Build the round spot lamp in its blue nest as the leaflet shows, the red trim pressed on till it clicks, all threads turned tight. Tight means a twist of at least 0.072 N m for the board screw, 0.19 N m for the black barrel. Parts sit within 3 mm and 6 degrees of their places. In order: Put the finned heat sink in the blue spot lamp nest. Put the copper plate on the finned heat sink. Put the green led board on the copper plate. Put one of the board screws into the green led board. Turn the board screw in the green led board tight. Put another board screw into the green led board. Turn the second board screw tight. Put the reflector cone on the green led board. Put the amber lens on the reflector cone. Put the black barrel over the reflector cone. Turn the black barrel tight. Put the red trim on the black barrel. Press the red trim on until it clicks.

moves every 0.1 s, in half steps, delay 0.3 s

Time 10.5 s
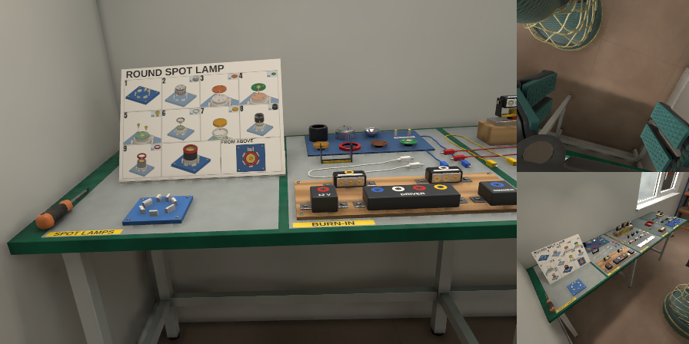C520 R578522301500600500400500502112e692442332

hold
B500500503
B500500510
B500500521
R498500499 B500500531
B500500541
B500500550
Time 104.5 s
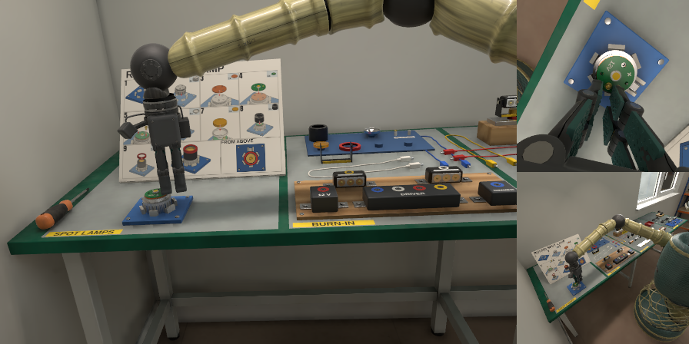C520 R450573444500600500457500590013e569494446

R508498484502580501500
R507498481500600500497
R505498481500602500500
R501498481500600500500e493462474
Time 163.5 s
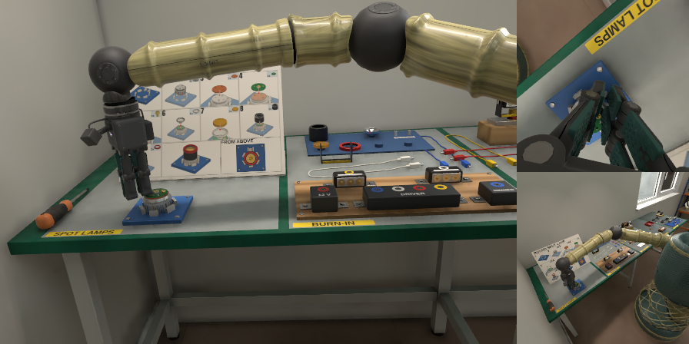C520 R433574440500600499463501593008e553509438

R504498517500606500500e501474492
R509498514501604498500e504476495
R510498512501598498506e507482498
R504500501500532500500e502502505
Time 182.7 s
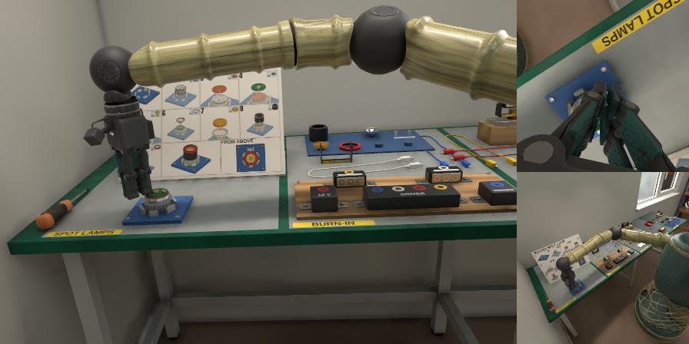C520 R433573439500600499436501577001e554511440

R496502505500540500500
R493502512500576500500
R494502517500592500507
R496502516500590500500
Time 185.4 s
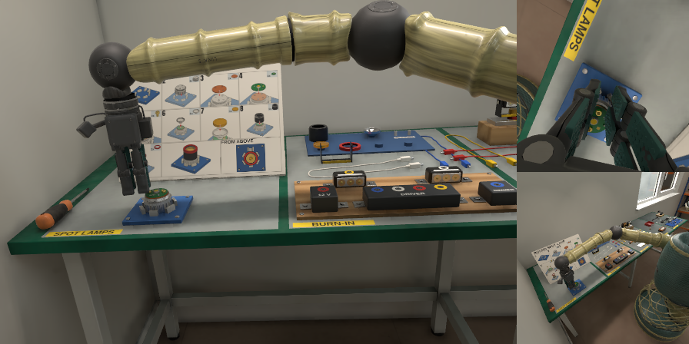C520 R433572440499600500465500594019e554510439

hold
hold
R500500500500500500500
hold
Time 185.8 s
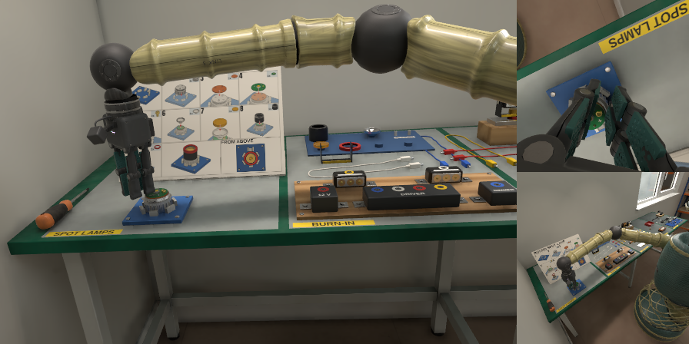C520 R434572438500600500428500569019e555511441

R500500500500500500495
R499502502500508500500
R499506504500520500500
R499508504500518500500
R499506502500508500494
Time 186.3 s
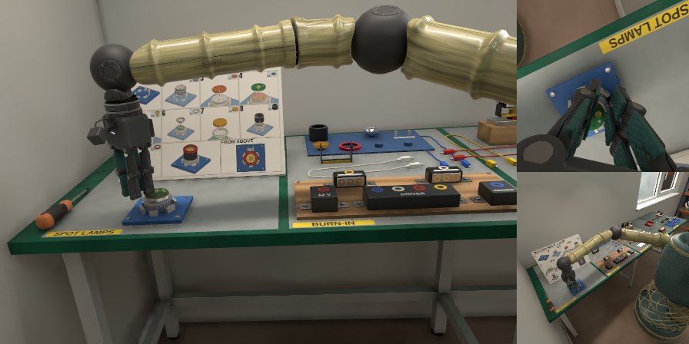C520 R434573438500600500431500572013e555511440

hold
R500500500500502500500
R497500503501530498500
R494500510501568498497
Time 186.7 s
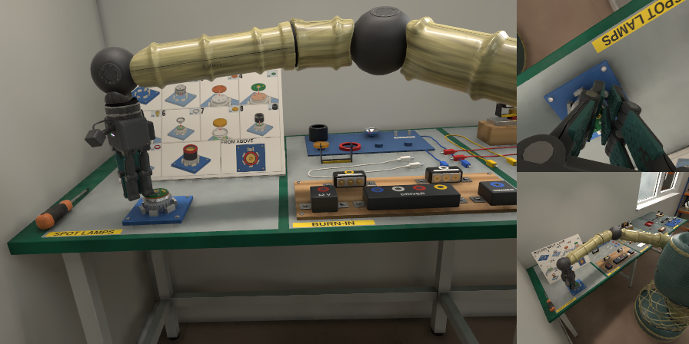C520 R434574439500600500436500576008e555511440

R494500515500590500505
R495500518500596500500
R499500513500576500500
R499498508502546501500
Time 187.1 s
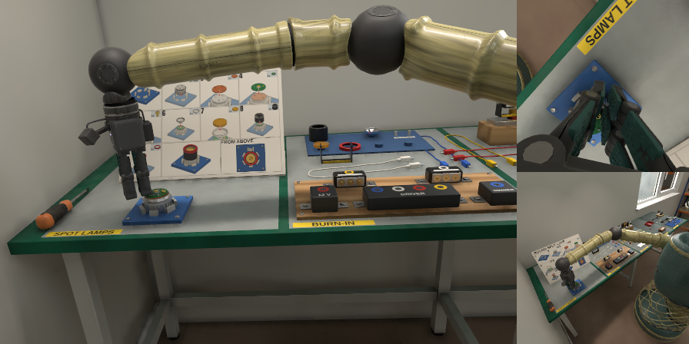C520 R433574441500600500474500596008e553511439

R501498503502524501500
R501498503500514500500
R500498500500508500500
hold
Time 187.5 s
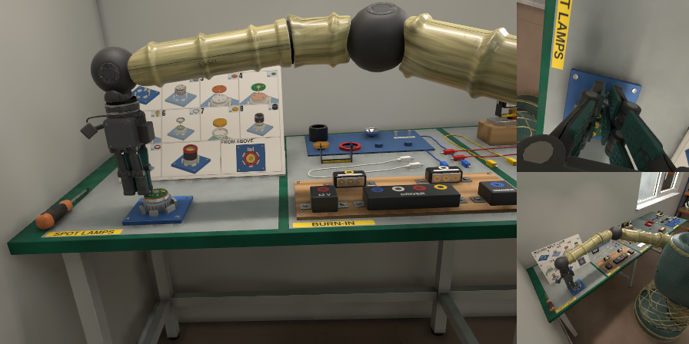C520 R432574443500600500514500599008e553509438

hold
hold
hold
hold
hold
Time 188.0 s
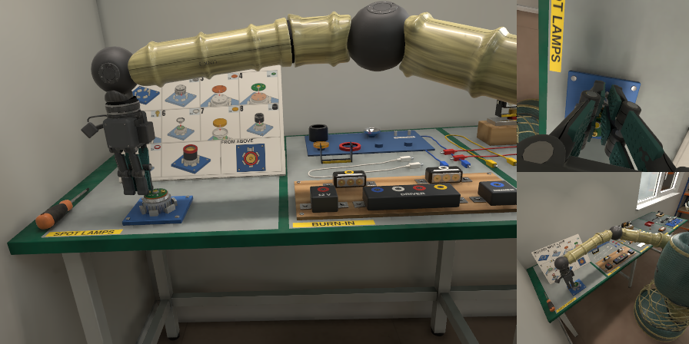C520 R432574443500600500517500599008e553509438

R501498498500500500510
R501498498500500500507
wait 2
R500496500
R500488500
R504478500
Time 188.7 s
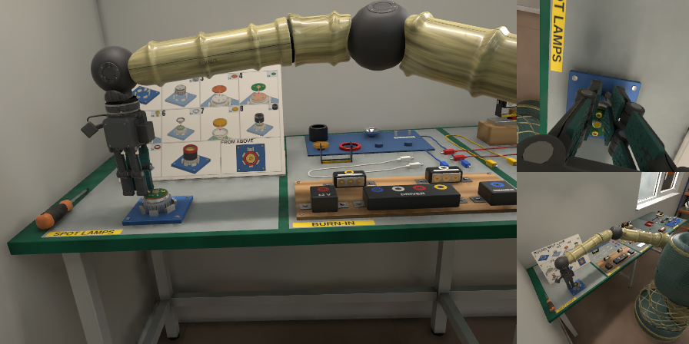C520 R432574443500600500517500599015e553509438

R521466502
R543462506500496500540
R570468508498484499540
R591480509498474499540
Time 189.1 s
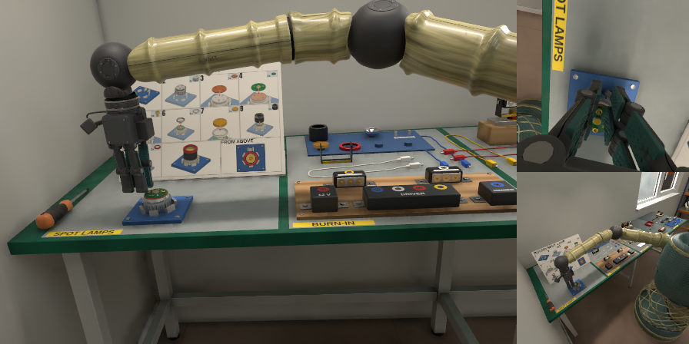C520 R433570443500600500517500599015e555506439

R609490512500468500521
R621496514500468500500
R627498515499468497500
R626502517497468497500
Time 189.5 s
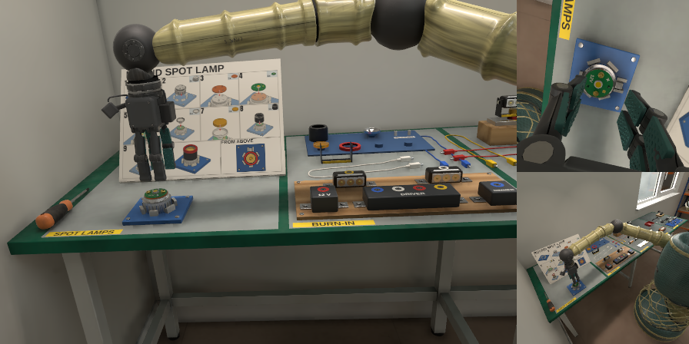C520 R453564445499600501500499600062e574499452

R625502520498470499500
R625500527498470499500
R623500537499468497500
R617502547499468497500
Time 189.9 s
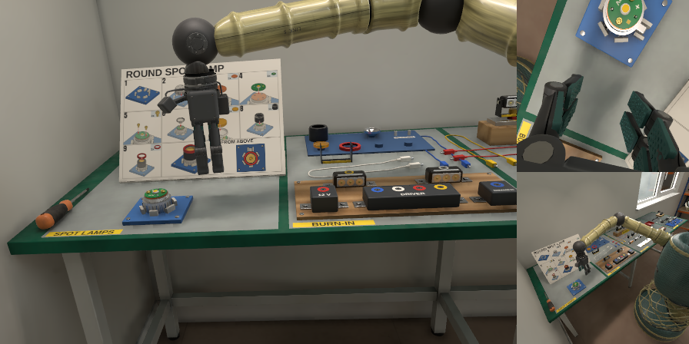C520 R477564448499600501479499598062e601496464

R611502558499470497500
R608500565499470497500
R604500574499466497500
R599502581499464497500
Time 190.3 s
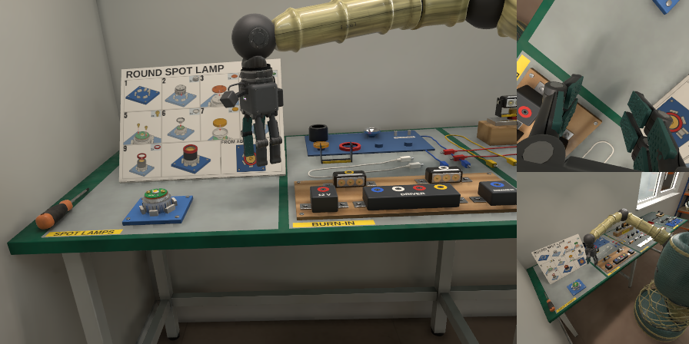C520 R503564457499600501457499590062e627498471

R594502585501464498500
R590502590501464498500
R584500594500466500500e578530502
R580500599500466500500e568530501
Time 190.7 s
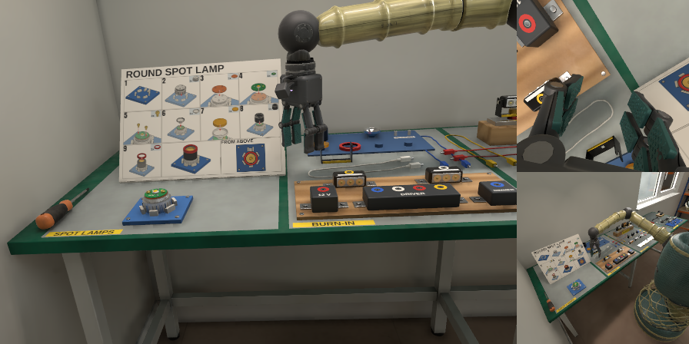C520 R525564474499600500435500576062e649502474

R575502600501468498500e556524498
R573500601501470498500
R572500603501470498500
R572500603502470501500
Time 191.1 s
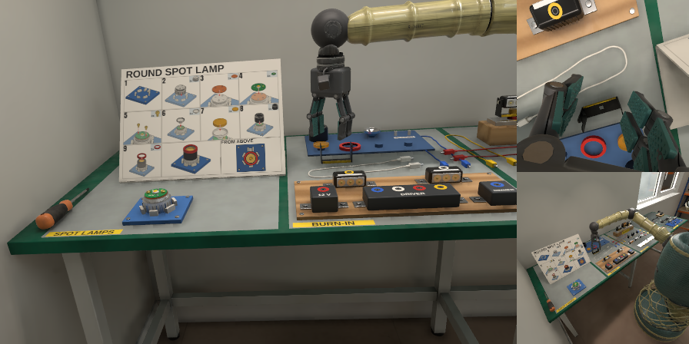C520 R544564495499600500418500557062e664508474

R570500602502470501500
R568500601503468499500
R565504598503468499500
R561508592503470499500
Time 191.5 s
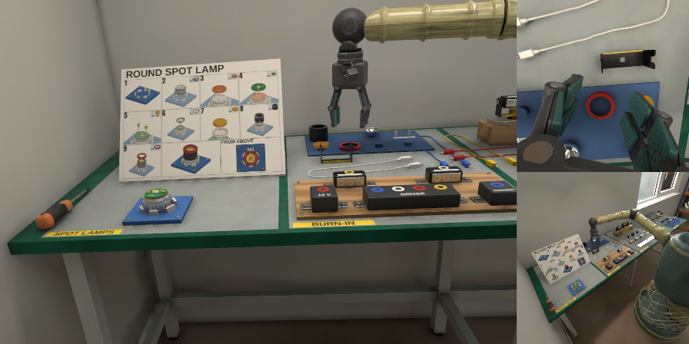C520 R560564518499600499407500536062e673511473

R553516578503474499500e505522504
R542524563503480499500
R528532543502490501500
R514532525
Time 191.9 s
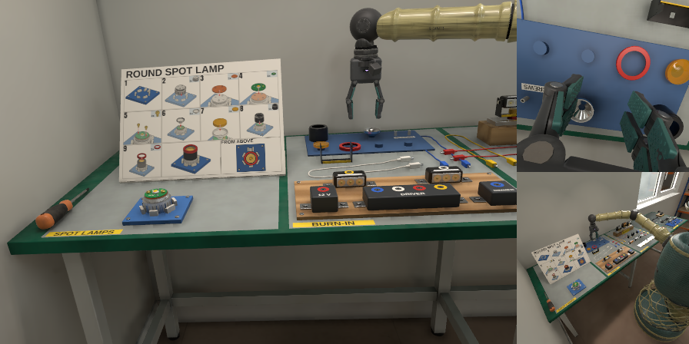C520 R574566539500600500401500514062e675515473

R505518508
R500504500501500498500
R499498497
hold
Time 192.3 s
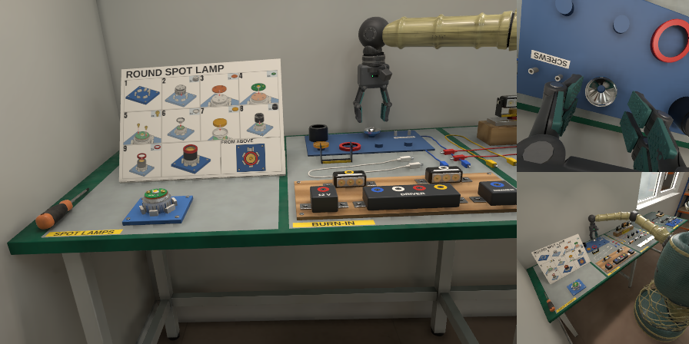C520 R580572548499600500400499507062e676518474

R498500499
hold
R498500499
R498500499
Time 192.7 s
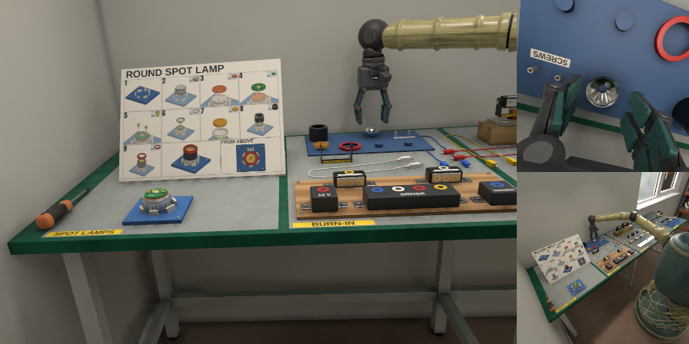C520 R580573548500600500400500506062e675518474

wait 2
R500510496
R501522492
R502526494
R501520498
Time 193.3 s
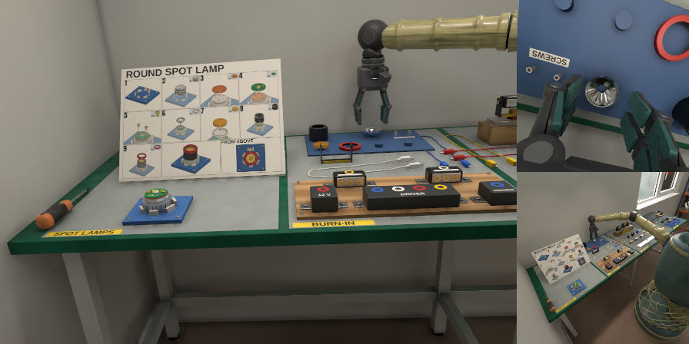C520 R579574547500600500400500506062e675518474

R498512499
R498508499
R499504497
R499502497
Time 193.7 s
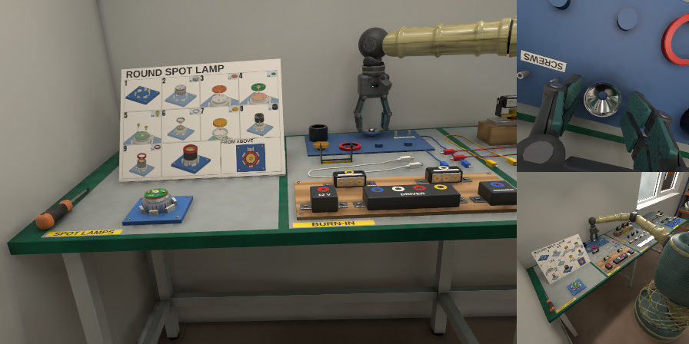C520 R580579547500600500400500507062e676520474

hold
R500500500500500500483
hold
hold
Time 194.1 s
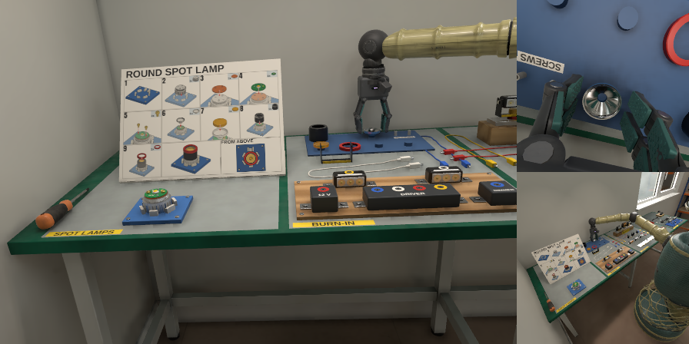C520 R580579547500600500400500507062e676520474

R498498499500500500497
hold
hold
hold
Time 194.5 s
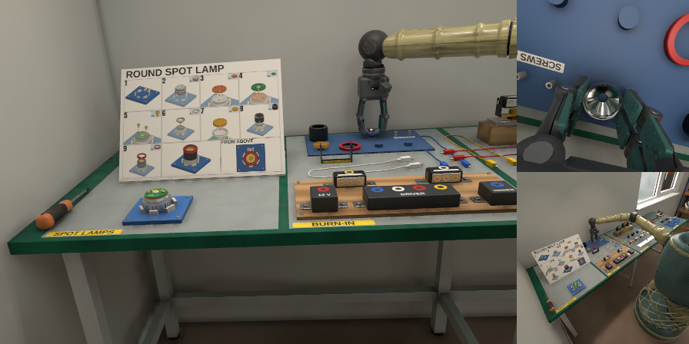C520 R580580547500600500400500507047e676520474

hold
R499490497
R499480497
R498460495
R494444487
R488434465
R479434443
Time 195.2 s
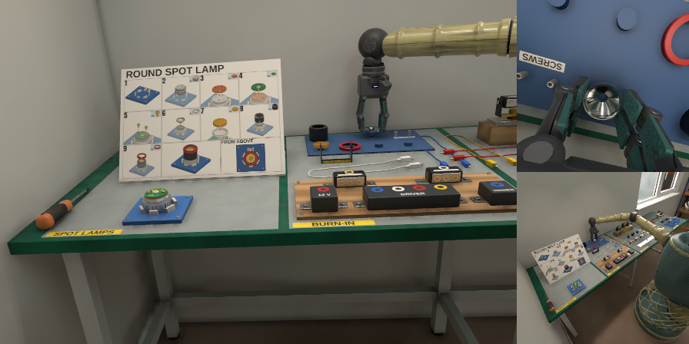C520 R580577547500600500400500507047e676519474

R472450416
R463470396
R460488386e515496495
R455496382
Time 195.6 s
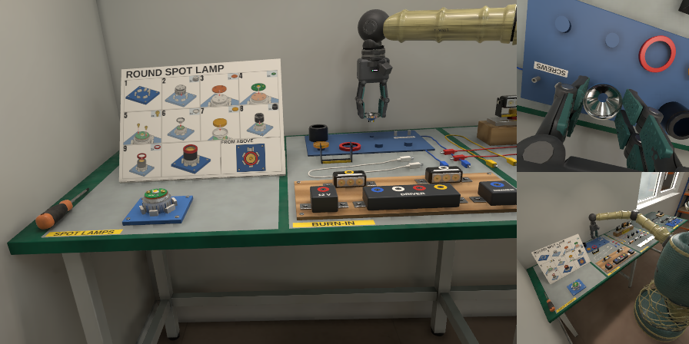C520 R576563537500600500400500507047e679513472

R447500387
R434500393
R420500401
R413500409e437488512
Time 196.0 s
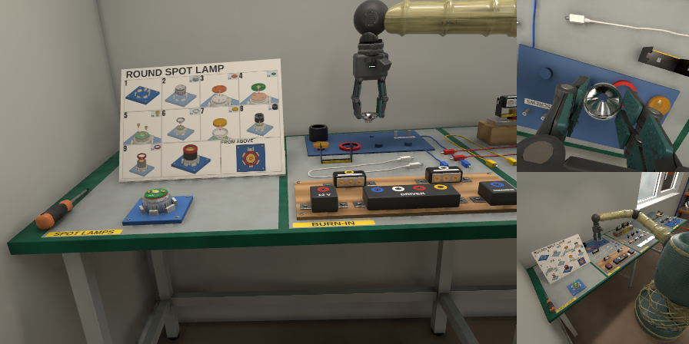C520 R566560510500600501400500507047e680511471

R405500418e424488514
R398502424e412484511
R394500431e405482508
R390500434e397486505
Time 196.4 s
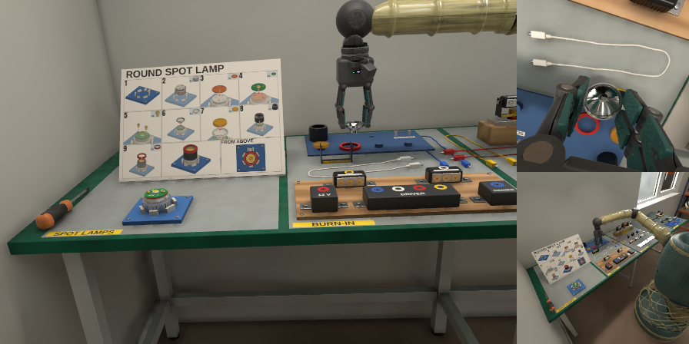C520 R547560489500600500400500507047e667507473

R388500440e392486501
R389500444e392488497
R387498448e390490492
R386500452502502501500e387494487
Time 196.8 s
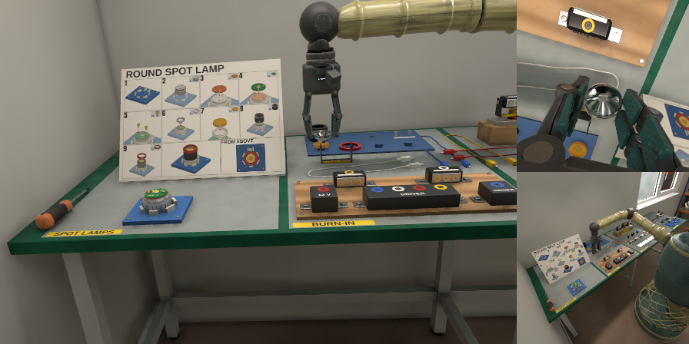C520 R527561476500600500400500507047e644503474

R383500453
R382500455
R382500455
R382500455
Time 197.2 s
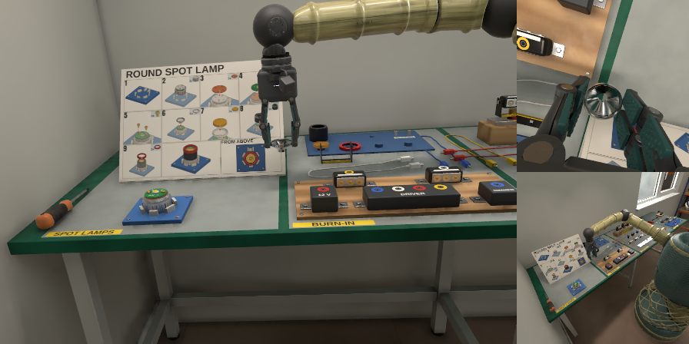C520 R502560465501600500400501507047e619501471

R382498455
R384498457
R387502459
R393506461
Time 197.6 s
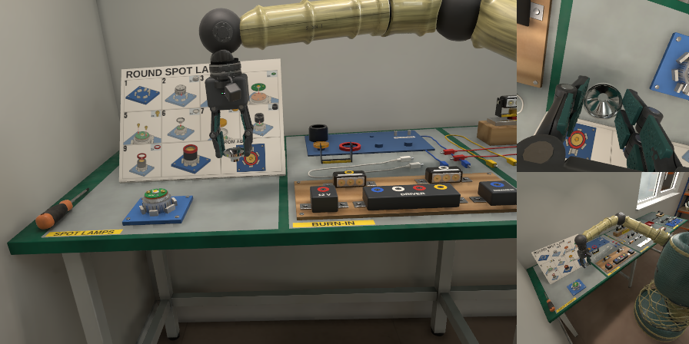C520 R476561455501600500400501507047e593501463

R406512466
R423520472
R447530482
R468534490
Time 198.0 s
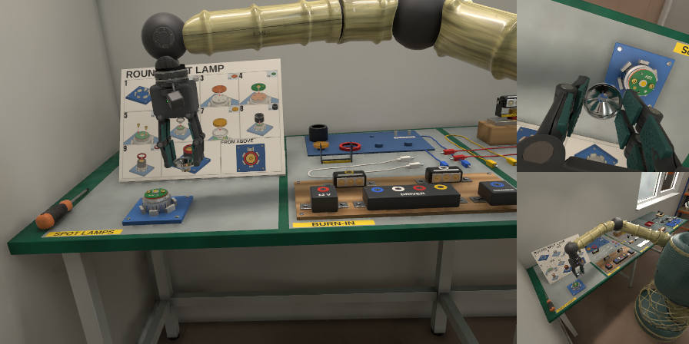C520 R452561446501600500400501507047e570504451

R486522497
hold
hold
hold
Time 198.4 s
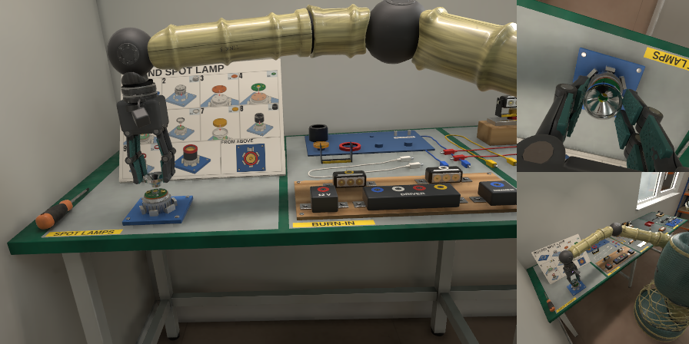C520 R441568442501600500400501507047e562509446

hold
hold
R502500501
hold
hold
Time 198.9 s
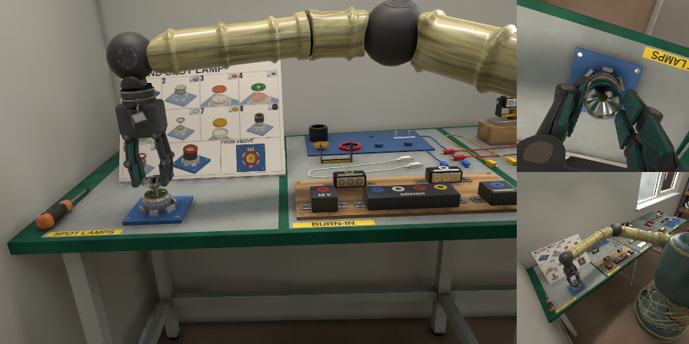C520 R441568442500600500400500507047e562509446

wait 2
R500502500
R500504500
R500506500
R500506500
R500506500
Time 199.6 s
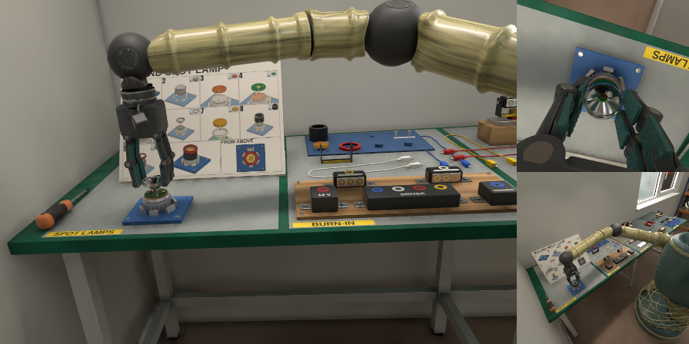C520 R441569442500600500400500507047e562509446

R500504500
R500504500500500500511
hold
hold
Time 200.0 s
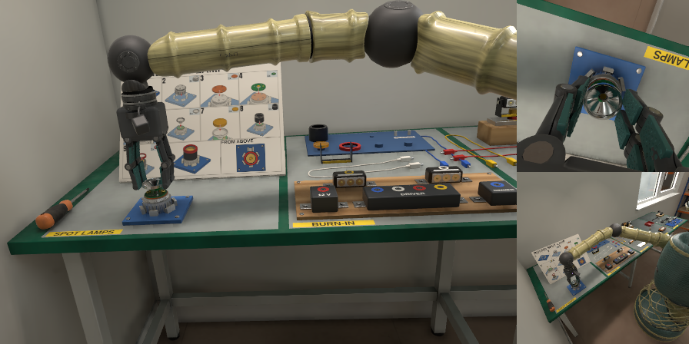C520 R441570442500600500400500507047e562509447

hold
hold
hold
R501488498
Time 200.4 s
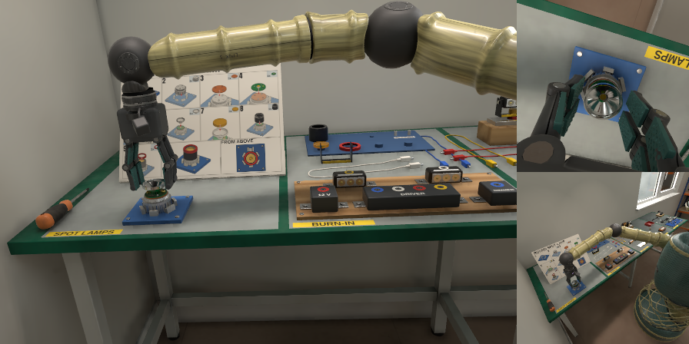C520 R441570442500600500400500507058e562510447

R504478500
R524474505
R547480512
R570486518
R586492520
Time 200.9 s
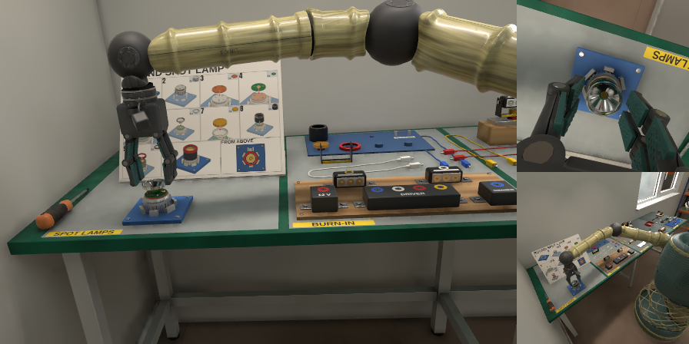C520 R444567442500600500400500507058e564507448

R602496524498498499500
R611498528
R618498528
R620498527
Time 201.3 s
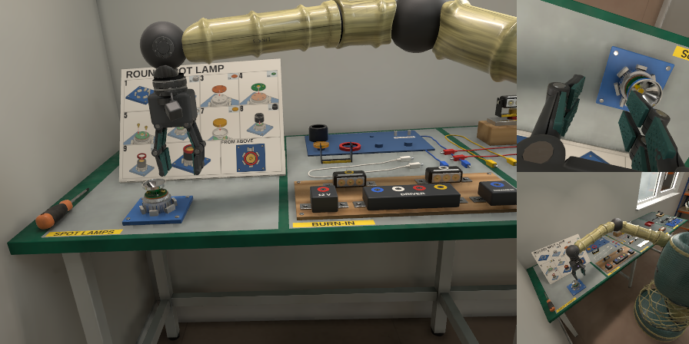C520 R462565447500600500400500507058e582504459

R620500529
R621502532
R619500535e615508529
R618500539
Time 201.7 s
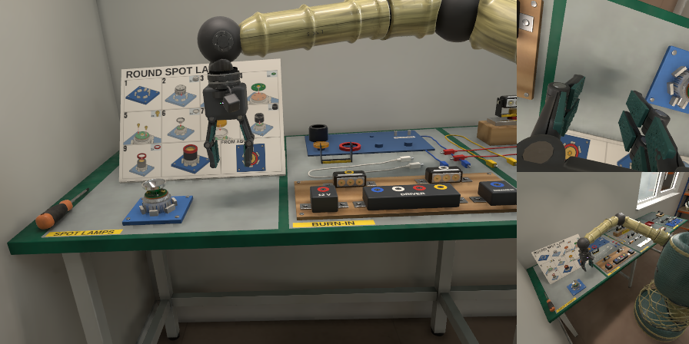C520 R491564454499600500400499506058e608501469

R614500548
R610500555
R603502567
R591502580
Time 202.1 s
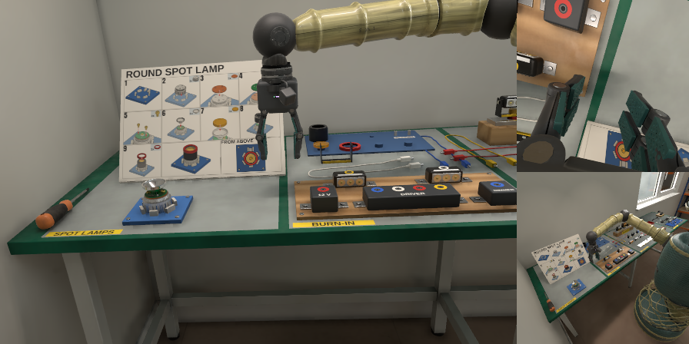C520 R516564463499600500400499506058e634503474

R573500595
R558498606e551522502
R533500614
R514502619
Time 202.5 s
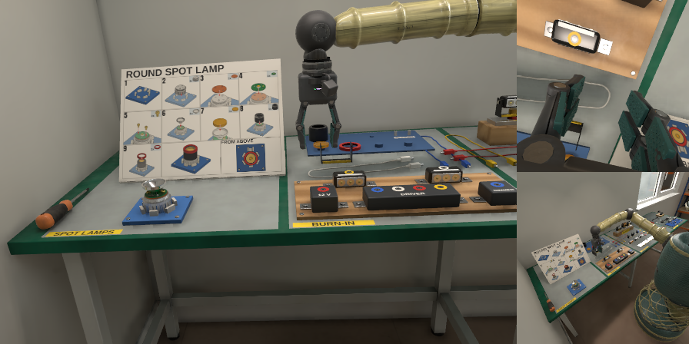C520 R533564479499600500400499506058e654505475

R502504617
R499508609
R499514596
R498522578
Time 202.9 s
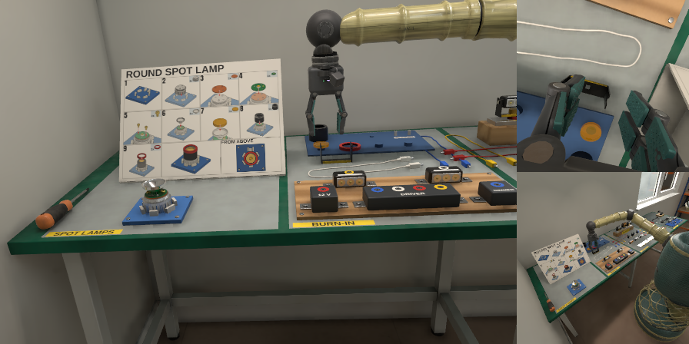C520 R538565505500600499400500506058e655509476

R496532554
R496534533
R497522514
R499508504502500501500
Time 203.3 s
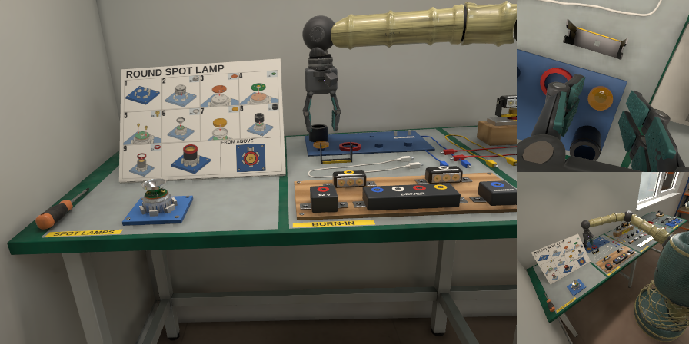C520 R538569522500600499400500507058e650512477

hold
hold
hold
hold
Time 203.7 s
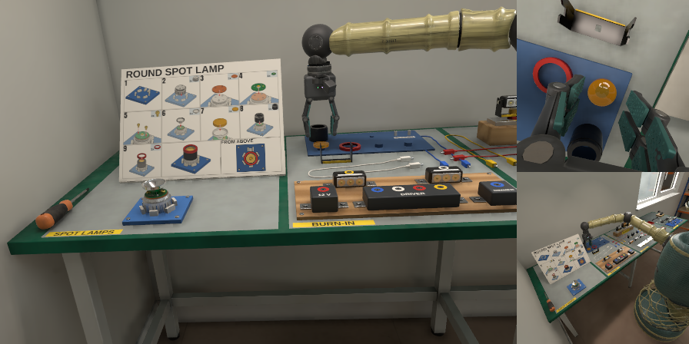C520 R538573524500600500400500506058e649514477

R497498497
hold
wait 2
R500512504489484500500
R503524508478470500500
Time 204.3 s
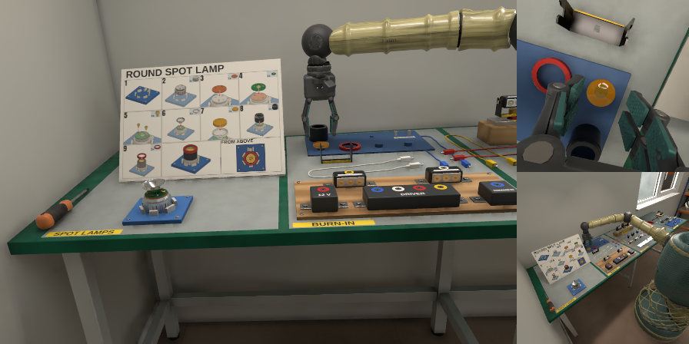C520 R538572524500600500400500506058e649514477

R502528507485478501500
R501522503496492500500
R501514498
R499514497
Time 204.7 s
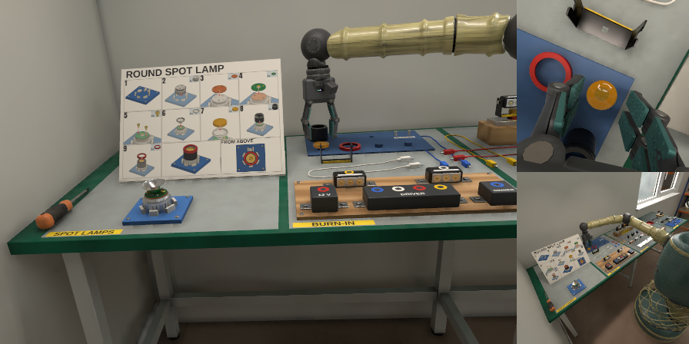C520 R538577525501599490400500492058e646517478

R501512498
R501506498500500500482
hold
hold
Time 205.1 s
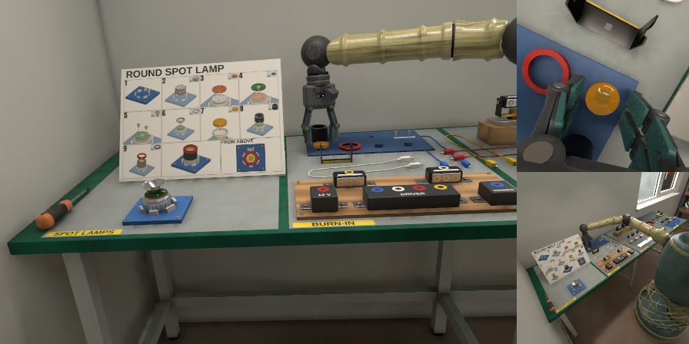C520 R538580525501599490400500491058e646519478

hold
hold
hold
hold
hold
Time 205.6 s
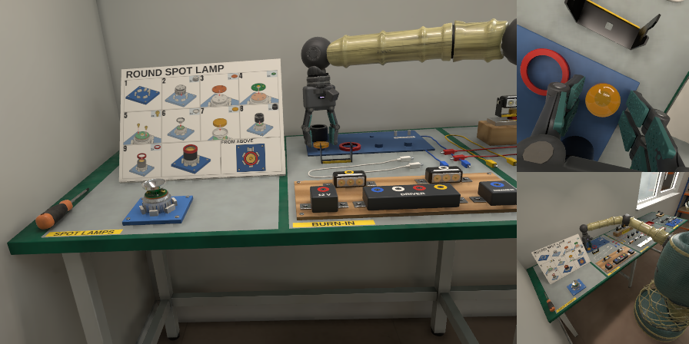C520 R538580525501599490400500491043e647519478

R500492500500500500496
R499480497
R499460491
R499444480
R499440457e519480495
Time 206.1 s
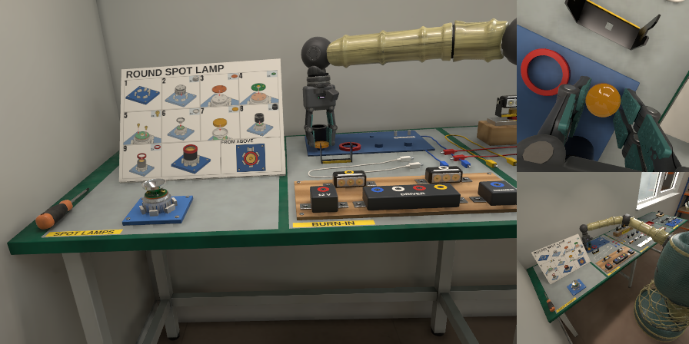C520 R538579525501599490400500491042e647518478

R499446429501502498500
R501464404503504499500
R499478386504504501500
R496492376502504501500
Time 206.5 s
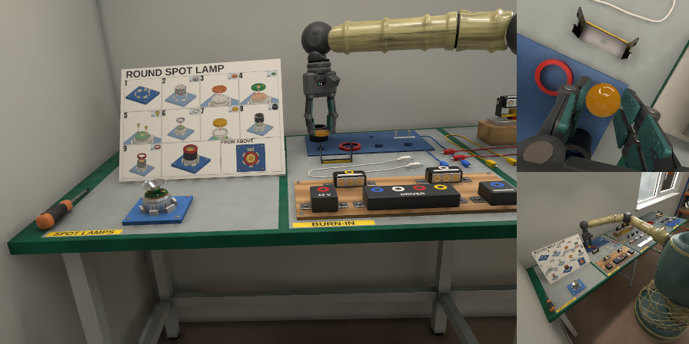C520 R538568518501600490400500492042e650513477

R489498373503504499500
R467502380
R445498387502504501500
R424500398502504501500e434486500
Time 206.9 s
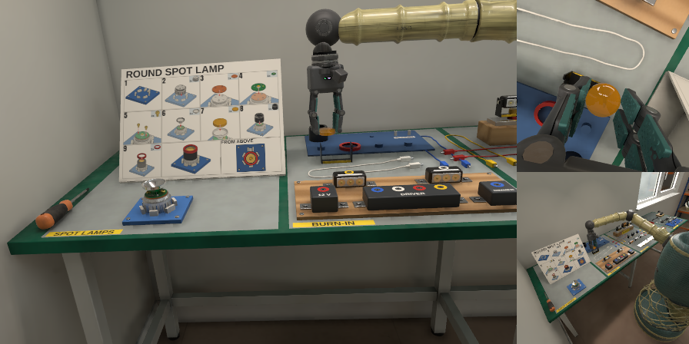C520 R538564493500600494400500495042e657509475

R408500411503504499500e408488499
R395502427504504500500
R388500440506504500500
R385500449504504501500
